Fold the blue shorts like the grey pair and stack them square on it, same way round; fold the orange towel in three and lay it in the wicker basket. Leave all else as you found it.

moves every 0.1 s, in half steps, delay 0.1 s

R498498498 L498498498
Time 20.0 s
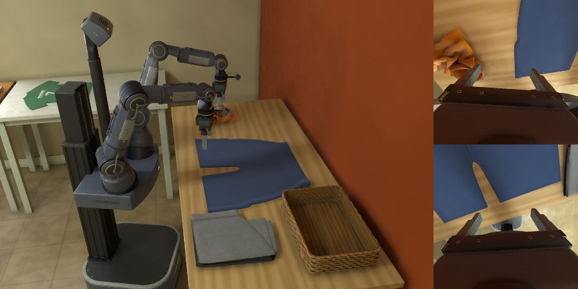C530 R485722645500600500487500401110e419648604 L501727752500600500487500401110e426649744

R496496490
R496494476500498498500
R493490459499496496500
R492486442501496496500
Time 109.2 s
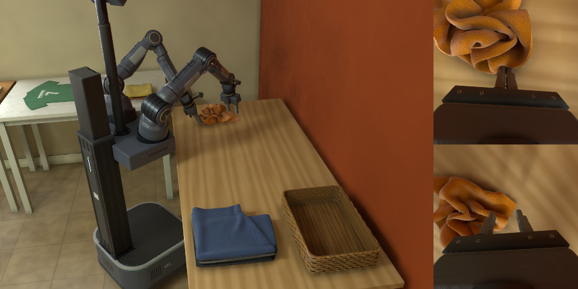C530 R518760797514597521582500443046e482655728 L470772788541591510513506401002e409654807

R500498502500504500500
R503498504498510500500
R505500507498516502500
R506502509496522503500
R506502509497528505500
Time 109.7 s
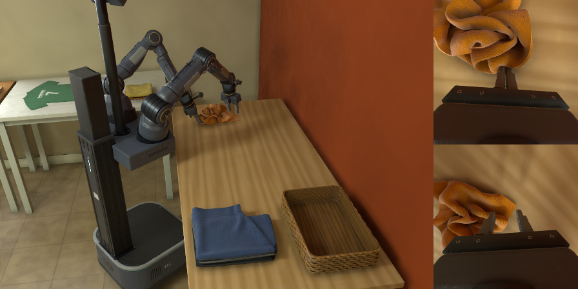C530 R519760798515597519578500438046e481656730 L470772788541591510513506401002e409654807

R506504511497530505500
R508506509497530505500
R506508509495530505500
R503510508495530505500
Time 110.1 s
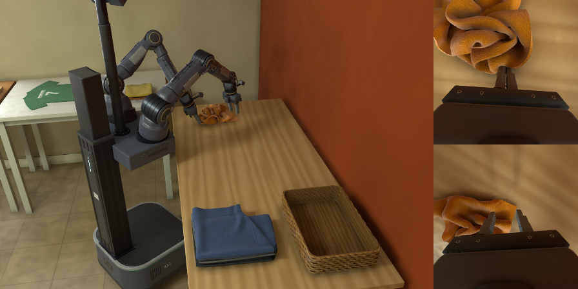C530 R521761800515598513563501423046e479660735 L470772788541591510513506401002e409654807

R501512508497530505500
R501514506497530505500
R499520504497530505500
R499530504497528505500
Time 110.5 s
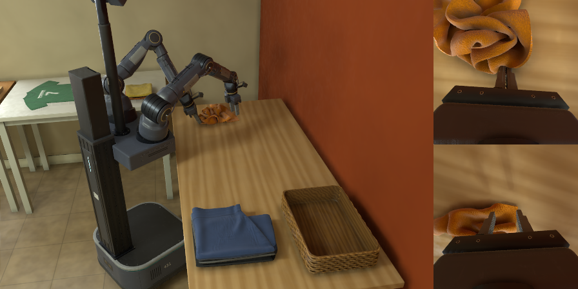C530 R522764802513599507545500411046e478666740 L470772788541591510513506401002e409654807

R498538502499524504500
R498536500499516504500
R496528501499512504500
R496520499
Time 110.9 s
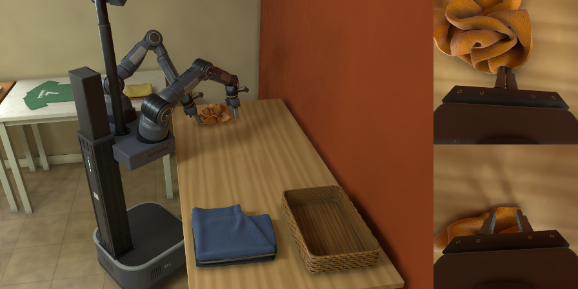C530 R522771803511599503529500404046e478674743 L470772788541591510513506401002e409654807

hold
hold
L500500500
R499508494498500498490
R499508494498500498490
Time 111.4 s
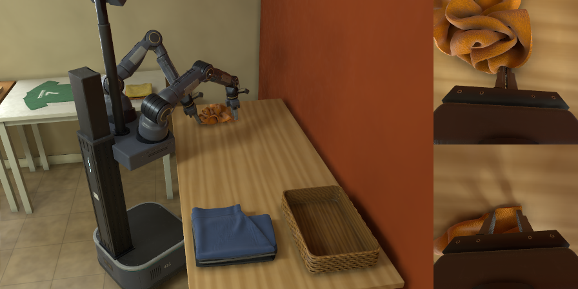C530 R521772803510599503526501404046e478676743 L470772788541591510513505401002e410654807

R499508494498500500490
hold
R499508494498498500492
hold
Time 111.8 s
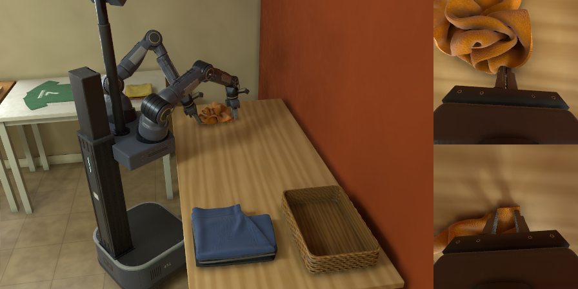C530 R521772803510599504526501403037e478676743 L470772788541591510513505401002e409654807

hold
R499508494498500498500
hold
hold
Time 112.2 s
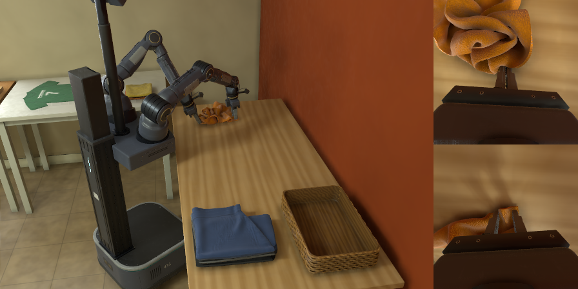C530 R521772803510599504526501404029e478676743 L470772788541591510513505401002e410654807

R499508494498500500492
hold
hold
hold
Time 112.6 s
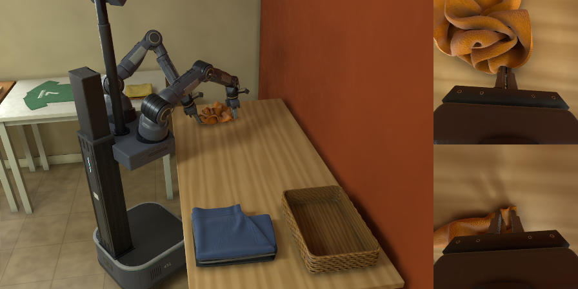C530 R522772803510599504526501403022e478676743 L470772788541591510513505401002e410654807

R499508494498498498491
hold
R497508492498500500493
R497508492498500500493
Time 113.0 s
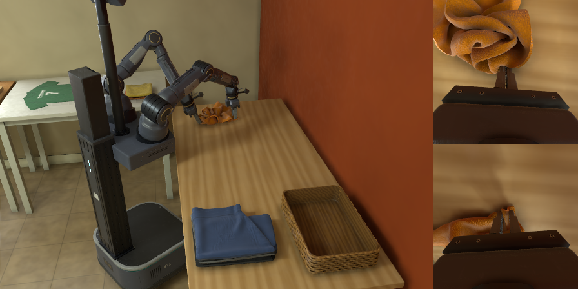C530 R522772803510599504526501404009e478676743 L470772788541591510513505401002e410654807

hold
hold
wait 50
R503500491498500500500 L498490498
R506488487498504500500 L496480499498498502500
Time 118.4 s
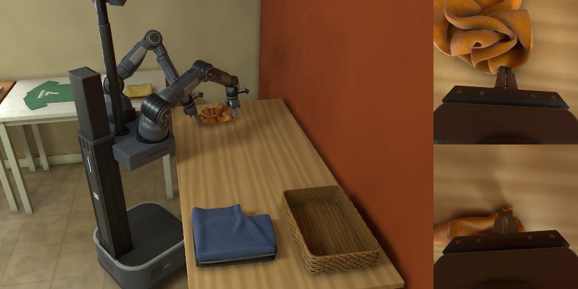C530 R522772803510599504526501403008e478676743 L470772788541591510513505401002e409654807

R511474482498506500500 L494466499497496505500
R515458481498508500500 L493456497495496507500
R517448479500510500500 L491448497493496507500
R516444477500514500500 L489444498493494507500
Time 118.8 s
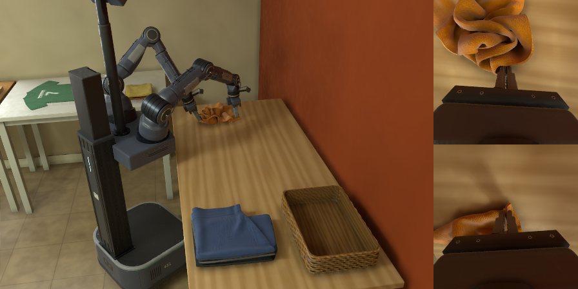C530 R524768801510599502522500402006e479672742 L469766789538592509515504401002e407647803

R512444476500514500500 L487444498493492507500
R508444476500514500490 L486444500493490507500
R505444473500516500500 L487442504493490507500
R503446471500518502500 L485444509493488507500
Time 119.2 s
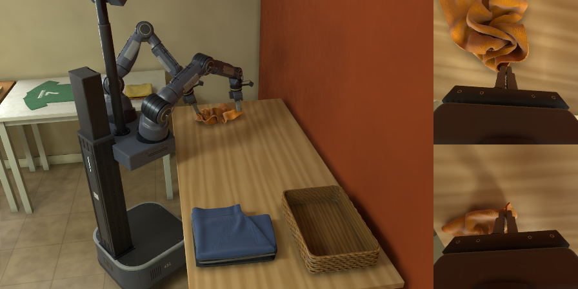C530 R527756796510599501512500401006e479664738 L467754789533594507520500402002e398640804

R502446467500520502500 L486444513493488507500
R500444465500522502500 L487444516493488507500
R498446466498522502500 L485446519493488507500
R498446466499520504500 L485448521493488507500
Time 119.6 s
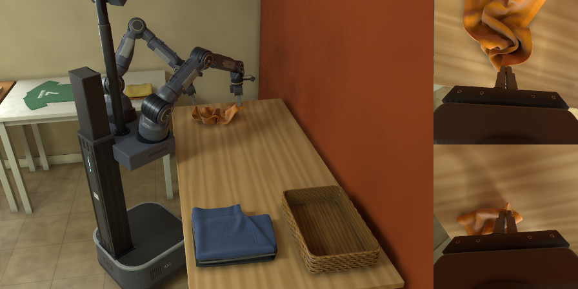C530 R528745789509600500498501400004e477655733 L464742791528596504528496404002e389636806

R500446464501520504500 L486446525493488507500
R500448462500520502500 L486446523493488505500
R498446464500520502500 L486446523493486505500
R494446465500522502500 L484446525493486507500
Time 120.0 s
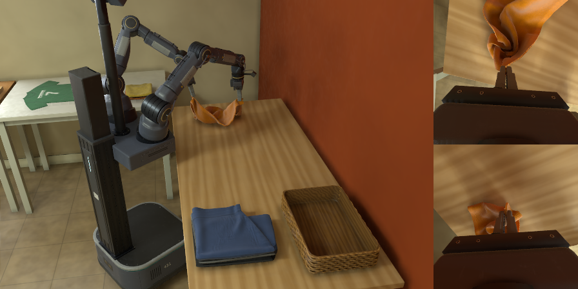C530 R528734782507600499484500401004e476647727 L462731796523597501536493407002e381634807

R494448466500522502500 L486448523493488505500
R495448468502520502500 L486448523492490503500
R493446471504518499500 L486450523492492501500
R491444469506520499500 L486448525492490501500
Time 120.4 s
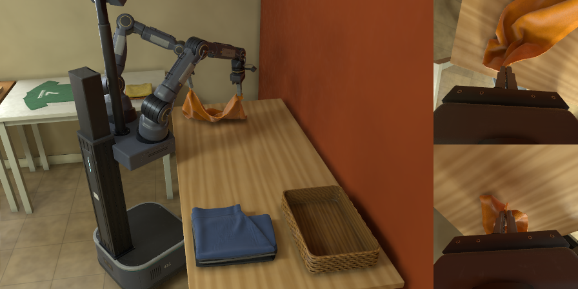C530 R527723776505600499469501405004e473639721 L459720801519598498544490411002e375631806

R487446470506520499500 L486450525492490501500e478500504
R485446472506520499500 L486448527492490501500
R481448475506520499500 L484452527492490501500
R481448473506520499500 L485450529492490501500
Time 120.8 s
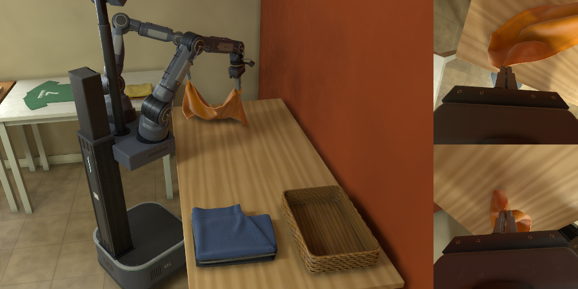C530 R525712770506600503457505410004e469632713 L456710807519598494550485415002e370630806

R479446473508520497500 L485450529492492503500
R477446473508520497500 L485452529492492503500
R474448476506520499500 L485452531492490501500
R472448476506520499500 L485452533490490502500
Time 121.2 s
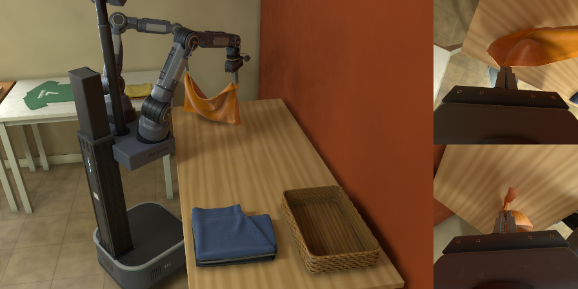C530 R521701765509599507444510418004e463624705 L453699813518598489556481419002e367629805

R472448476506520499500 L485454531492490501500
R471448474506518499500 L485456531492490501500
R472452478506516499500 L485458529492492501500
R475462482506514497500 L488466524494494501500
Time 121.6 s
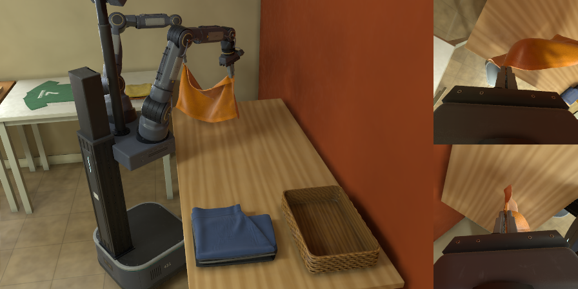C530 R515691760511599510433514427004e457619696 L450690820518597484562477425002e365629805

R482472487504512497500 L491476520496494501500
R486478490502510500500 L494482513
L497490507498498500500
R497496496 L498494500
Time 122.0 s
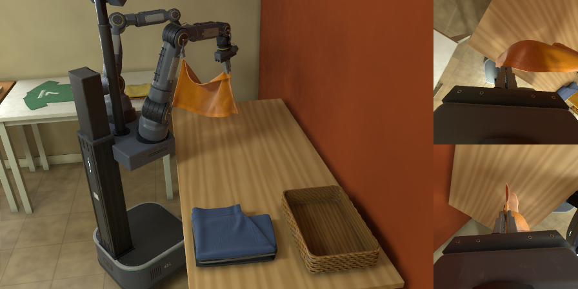C530 R511684757513599511428517433004e453617691 L448684825518597481565474428002e365630806

hold
hold
R498498498
hold
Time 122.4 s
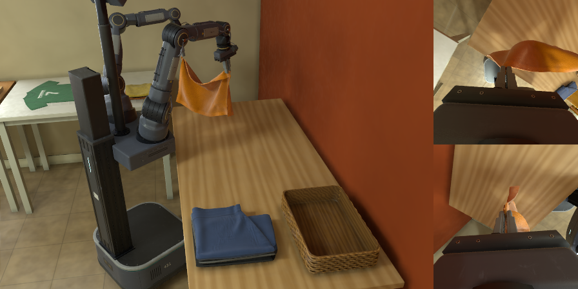C530 R511684757513599511427517433004e453617691 L448684825518597481565474428002e365630806

R498498498
R497498496 L497498496
hold
hold
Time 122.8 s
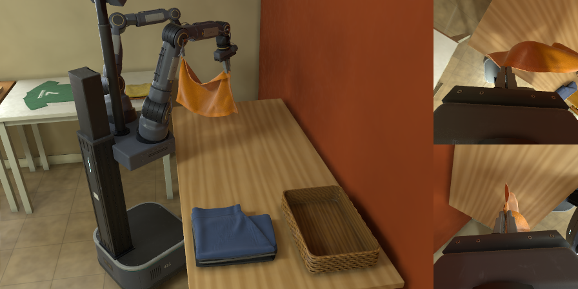C530 R510684757513599511427517433004e453617690 L448684825518597481565474428002e365630806

hold
hold
hold
hold
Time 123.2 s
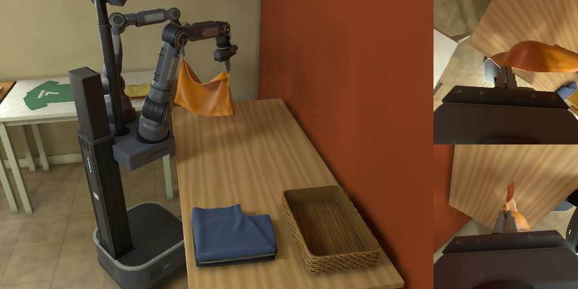C530 R510684757513599511427517433004e453617690 L448683825518597481565474428002e365630806

hold
hold
hold
hold
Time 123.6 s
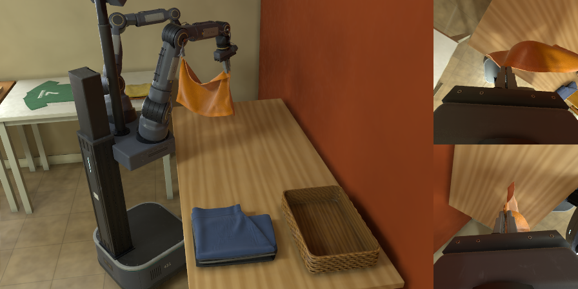C530 R510684757513599511427517433004e453617690 L448684825518597481565474428002e365630806

hold
hold
hold
hold
